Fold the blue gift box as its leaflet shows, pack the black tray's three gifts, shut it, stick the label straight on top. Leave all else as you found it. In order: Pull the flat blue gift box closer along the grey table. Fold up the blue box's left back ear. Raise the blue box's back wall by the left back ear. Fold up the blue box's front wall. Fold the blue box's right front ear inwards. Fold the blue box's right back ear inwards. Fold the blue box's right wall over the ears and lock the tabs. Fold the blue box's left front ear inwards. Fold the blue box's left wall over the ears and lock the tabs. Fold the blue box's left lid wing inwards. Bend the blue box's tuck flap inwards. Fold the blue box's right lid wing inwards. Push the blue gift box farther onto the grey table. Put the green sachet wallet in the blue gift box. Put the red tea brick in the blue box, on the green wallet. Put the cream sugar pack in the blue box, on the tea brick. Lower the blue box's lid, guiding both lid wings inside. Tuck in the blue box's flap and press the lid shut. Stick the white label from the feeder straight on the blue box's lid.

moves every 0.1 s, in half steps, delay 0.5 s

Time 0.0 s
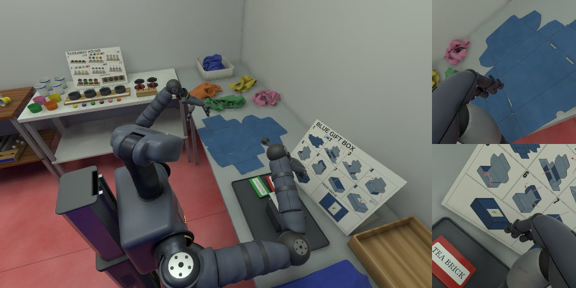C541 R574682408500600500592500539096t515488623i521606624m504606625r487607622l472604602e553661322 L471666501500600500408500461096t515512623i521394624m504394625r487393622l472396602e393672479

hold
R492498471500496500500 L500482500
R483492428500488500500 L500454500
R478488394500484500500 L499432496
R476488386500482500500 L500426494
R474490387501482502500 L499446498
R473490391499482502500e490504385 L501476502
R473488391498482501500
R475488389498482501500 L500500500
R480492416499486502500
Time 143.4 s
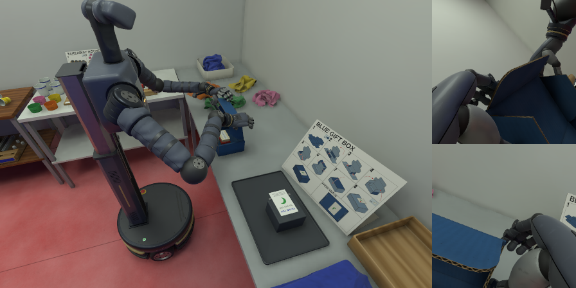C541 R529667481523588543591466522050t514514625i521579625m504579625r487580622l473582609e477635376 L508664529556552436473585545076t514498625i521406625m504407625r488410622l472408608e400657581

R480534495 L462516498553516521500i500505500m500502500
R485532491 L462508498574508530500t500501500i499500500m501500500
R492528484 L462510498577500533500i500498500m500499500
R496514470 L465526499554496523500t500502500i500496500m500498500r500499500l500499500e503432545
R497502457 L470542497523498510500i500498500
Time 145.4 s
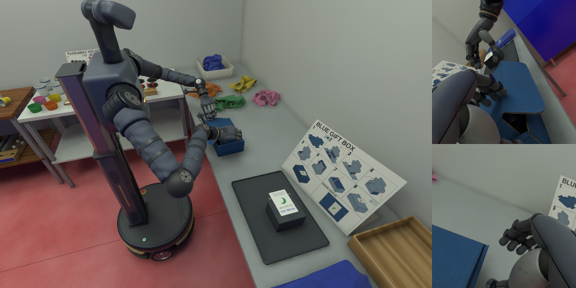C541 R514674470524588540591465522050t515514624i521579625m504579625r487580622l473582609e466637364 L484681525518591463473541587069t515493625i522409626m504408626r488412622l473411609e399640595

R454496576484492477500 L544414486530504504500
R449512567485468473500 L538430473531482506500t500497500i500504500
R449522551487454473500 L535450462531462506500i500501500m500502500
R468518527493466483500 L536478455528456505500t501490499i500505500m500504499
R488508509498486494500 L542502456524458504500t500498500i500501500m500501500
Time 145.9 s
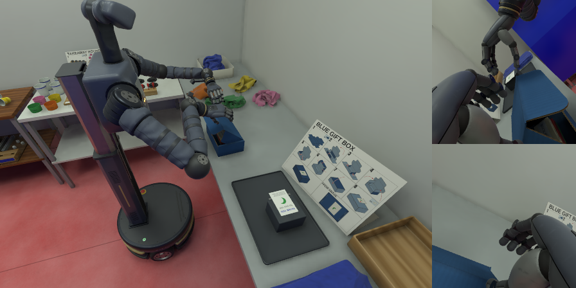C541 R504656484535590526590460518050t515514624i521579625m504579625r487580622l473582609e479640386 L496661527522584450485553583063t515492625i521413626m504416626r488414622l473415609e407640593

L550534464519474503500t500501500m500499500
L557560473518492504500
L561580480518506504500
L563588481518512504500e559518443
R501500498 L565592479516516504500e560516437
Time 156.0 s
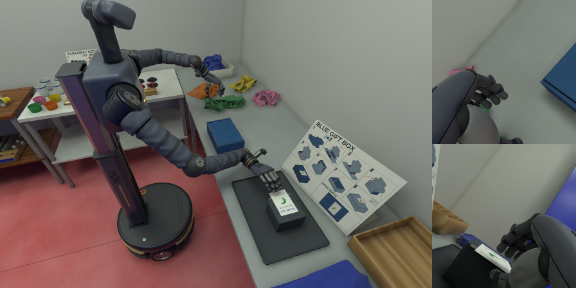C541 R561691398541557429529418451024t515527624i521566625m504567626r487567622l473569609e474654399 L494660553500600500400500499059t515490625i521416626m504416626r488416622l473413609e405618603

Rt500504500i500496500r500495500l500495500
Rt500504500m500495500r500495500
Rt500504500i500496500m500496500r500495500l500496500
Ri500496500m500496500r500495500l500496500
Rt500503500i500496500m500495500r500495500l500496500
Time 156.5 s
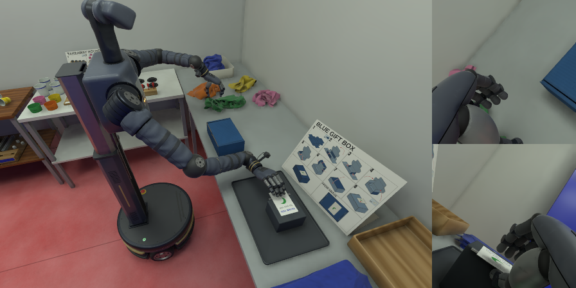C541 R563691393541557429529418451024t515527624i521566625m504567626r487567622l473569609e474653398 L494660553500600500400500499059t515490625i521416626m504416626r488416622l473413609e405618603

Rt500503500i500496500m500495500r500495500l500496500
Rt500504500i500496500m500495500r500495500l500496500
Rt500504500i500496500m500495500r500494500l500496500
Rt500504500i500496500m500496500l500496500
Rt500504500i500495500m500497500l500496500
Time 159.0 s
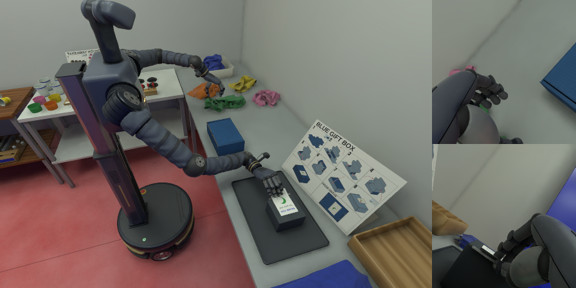C541 R563692394541556428528417451000t516541623i521553625m504553626r487550622l473549609e474653399 L494660553500600500400500499059t515490625i521416626m504416626r488416622l473413609e405618603

R499472502
R499460498 L498500501
R503454489
R504452476t500514494m499493496 L499500498
R505454474
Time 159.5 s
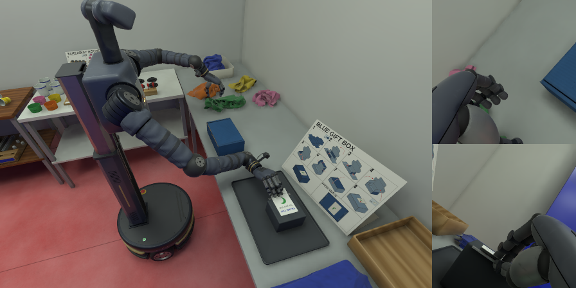C541 R563691394541556428529417451000t516541623i521553625m505553626r487550622l473549609e474653399 L494660553500600500400500499059t515490625i521416626m504416626r488416622l473413609e405618603

R507452473e505476465
R508450475e506474467
R507448473e504474468
R505448474
R507450473
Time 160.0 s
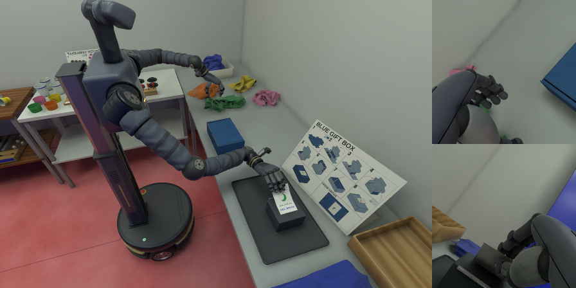C541 R563681392541557429529418451000t516542623i521553625m505551625r488545620l473549609e474650392 L493660553500600500400500499059t515490625i521416626m504416626r488416622l473413609e405618603

R504470484
R501490496
R500500500
hold
R495500505499498498500
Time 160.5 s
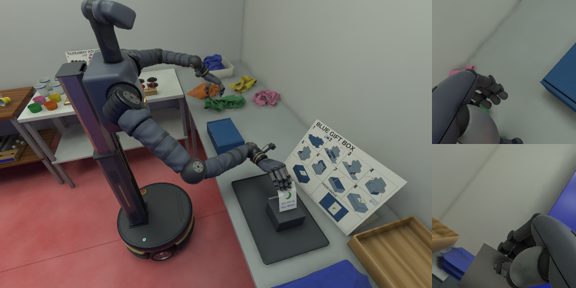C541 R565668385541557429529418451000t516542623i521553625m503550625r488545620l473549609e475644383 L494660553500600500400500499059t515490625i521416626m504416626r488416622l473413609e405618603

R478502541499484496500
R456504578497468495500
R444504595497462495500
R443504598498462494500t500514495i499489495e480508480
R445504597498460492500e484506486
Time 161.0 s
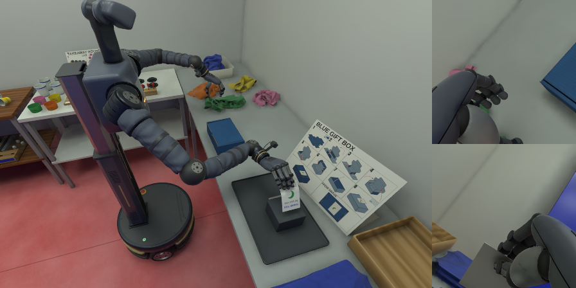C541 R566664383541557429529418451000t516542623i521553625m503550625r488545620l473549609e475642381 L494660553500600500400500499059t515490625i521416626m504416626r488416622l473413609e405618603

R446504595498460492500e485508490
R446504595497460495500e486510495
R444504595496460493500e490512501
R445506597498460492500e493512504
R447504597498460494500e496512507
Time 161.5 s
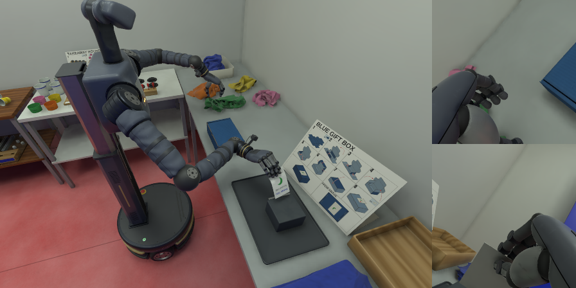C541 R556665402560554441537416461000t516542623i521553625m503550625r488545620l473549609e470645376 L493660553500600500400500499059t515490625i521416626m504416626r488416622l473413609e405618603

R449504596498462494500e497512511
R448506594498462492500e498512515
R448504594496460493500e500510515
R448504594496460493500e502510516
R448504594498460494500e505510519
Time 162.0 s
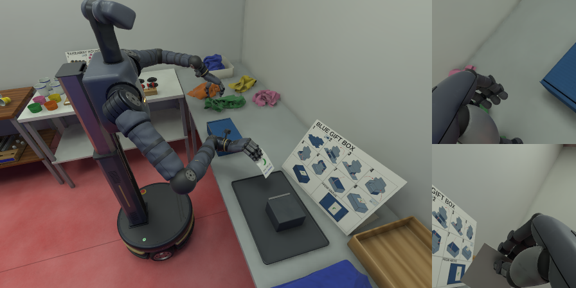C541 R542666428581548466543412478000t515541623i521552625m503550625r488545620l473549609e467648375 L494660553499600500400499499059t515490625i521416626m504416626r488416622l473413609e405618603

R450504594498460494500e506510521
R450504594498460492500e507508525
R452504593496460493500e509506527 L503502497499504498500t500496500i500504500m500504500r500504500l500505500
R453504595497460495500e512506530 L519514476496524491500t500488500i500511500m500512500r500512500l500513500
R451504596498460494500e514506531 L534526456494546485500i500512500m500512500l499513500
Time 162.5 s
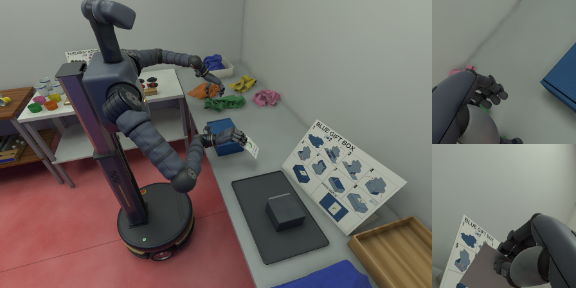C541 R528667455591542496542409496000t515541623i521552625m503550625r488545620l473549609e467651379 L494660553500600500400500499059t515490625i521416626m504416626r488416622l473413609e405618603

R450504594498460494500t499514495m502493496e515502535 L542528448492558486500t500489500i500512500m500513500r500512500l499512500
R456506586497462495500e515500535 L543524449493560487500t500490500i500513500m500513500r500513500l500512500
R475522554498476499500e507504525 L540522454496562491500t500490500i500513500m500513500r500513500l500512500
R491538519499492502500e497510513 L536520457497562495500t500489500i500507500m500506500r500506499l500505500
R494542500498498509500 L536520455497562497500t500495499i500505499m500504499r500504499l500504500
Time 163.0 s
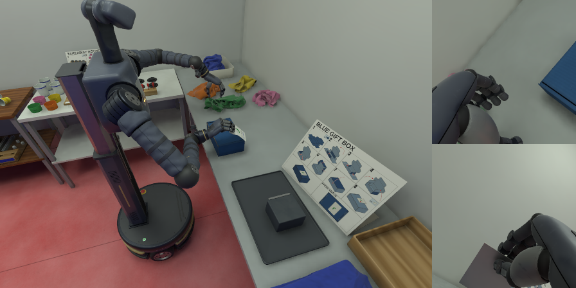C541 R515667481589537528535407512000t515541623i521552625m503550625r488545620l473549609e469653386 L495661551502600499400502506051t515486625i521420626m504421626r488420622l473419609e405619602

R488538493496500516500 L535524453497564497500t500495500
R485534491493500520500 L537530451497564495500t501496498i500504499m500503499r500502500
R484532494492500525500 L538538449496562493500t500498500i500501500m500501500
R484530496491500529500 L539546444494562491500t500495499i500502500m500501500
R486526495492500531500 L539546444494558491500t500501501i500499501m500499501
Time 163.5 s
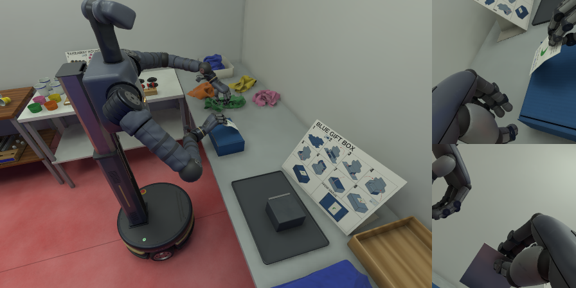C541 R506672500580535548528407522000t515541624i521552625m505550625r488545620l473549609e471655394 L506668538508599490419512557015t515470625i521439626m504440626r488439622l472437609e415623598

R493514496495500520500 L523532463494536493500
R498504499498500507500 L509510487497514497500
Re507494502 L499500504
hold
hold
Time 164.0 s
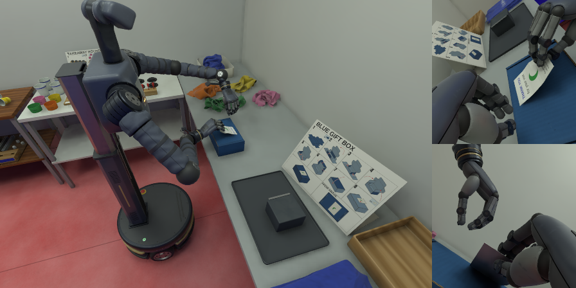C541 R502682498571553546546415527000t515541624i521552625m505550625r488545620l473549609e468657392 L516677525505598483464518591006t515464624i521443625m504442625r488441621l472439609e434631583

L501502498
hold
R498500499
R498500499
hold
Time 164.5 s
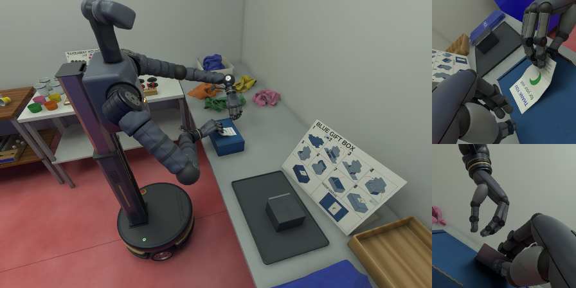C541 R500684498566560544553420530000t515541624i521552625m505550625r488545620l473549609e469656391 L519681520504598479480521596008t515465624i521442626m504441626r488441621l472439609e440634575

hold
R500500500500502500500 L503508470
R501500502500506500500 L505516441
R501500504500508500500 L506522428
R501498504500506500500 L508522438502498499500
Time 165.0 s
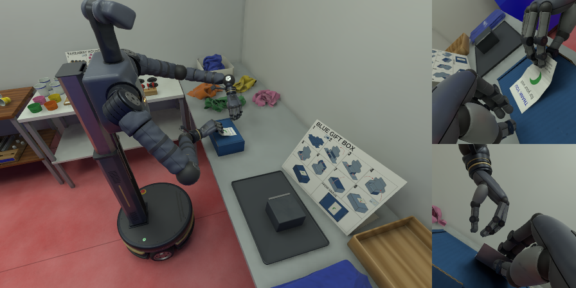C541 R500684498566560544553420530000t515541624i521552625m505550625r488545620l473549609e469656391 L519681520504598479480521596008t515465624i521442626m504441626r488441621l472439609e440634575

R501498504500504500500 L506526453
R501500502 L504528468
R498500501500500500500 L500526485
Rt499510496i499492497m500495497 L499520496
Rt500504499i500497499m500498499 L500516500t499501500
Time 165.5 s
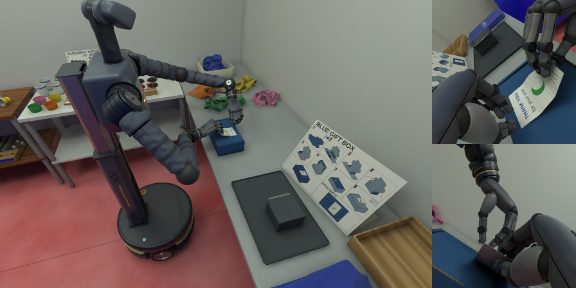C541 R500684498568560542554420528000t515541624i521552625m505550625r488545620l473549609e468657393 L520684510504598479480521596008t515465624i521442626m504441626r488441621l472439609e443636571

R500498500t500499500i500501500m500501500r500501500l500501500 L499516498
Rt500498500i500502500m500502500r500503500l500503500
Rt500497500i500504500m500503500r500504500l500504500 Lt498503501
Rt501496500i500505500m500505500r500505500l500505500 Lt497503501
Rt501487500i500512500m500512500r500514501l499515500 Lt497504501
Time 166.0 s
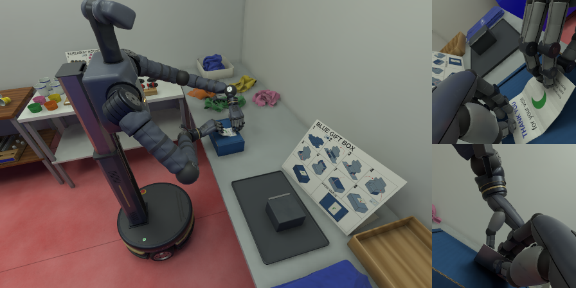C541 R501684498568561541554420527000t515541624i521552625m504551625r488545620l473549609e468658394 L521689503505598480479520596007t516463624i521442626m504441626r488441621l472439609e445639566

Rt501483499i500513500m500512499r500519501
Rt500483499m500512500l499513500 Lt497505502
R500500500t500488499r500510501l501508500
Rl501505500 Lt496506502
Lt496507502
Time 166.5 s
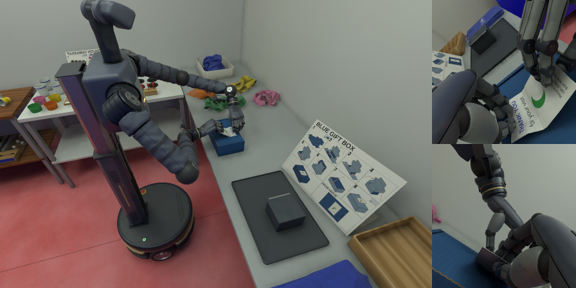C541 R500684498568560541554420527003t515537624i521556625m504554625r488549620l473553609e468658394 L521690503505598480479520596006t516463624i521442626m504441626r488441621l472439609e445639565

Rt499499500
Rt499501500 Lt496508502
Rt499502500 Lt496508501
Rt500506500 Lt496508501
R499502498t500501501i500505500m500505500r500505500l500505500 L499516502t496508501
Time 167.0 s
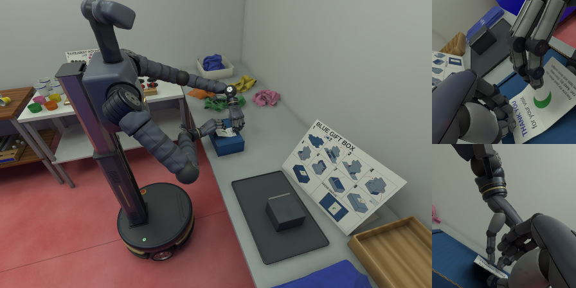C541 R501684498569560541554420527036t516518624i521569625m504569625r488569622l473571609e468658394 L521689503505598480479520596005t516462624i521442626m504441626r488441621l472439609e445639565

R486500487 Lt496508501
R472496472t500496500i500506500m500506500r500506500l500506500
R472488456t500495500i500506500m500507500r500507500l500507500 Lt496509502
R480480441t500497500i500504500m500504500r500504500l500504500e493478444
R492474423t500492500i500508500m500508500r500508500l500505500e496462429 Lt497510502
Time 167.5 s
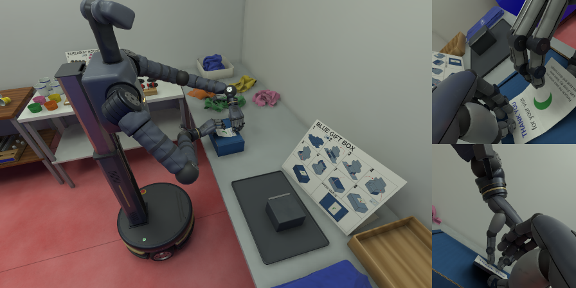C541 R500684498568560541554420527035t515519624i521569625m504569625r488570622l473572609e468658394 L521689502505598480479520596007t515463624i521442626m504441626r488441621l472439609e445639565

R501474419l500504500e492454422
R505484447 Lt497510502
R504494482l500503500 Lt497510502
R502500501
hold
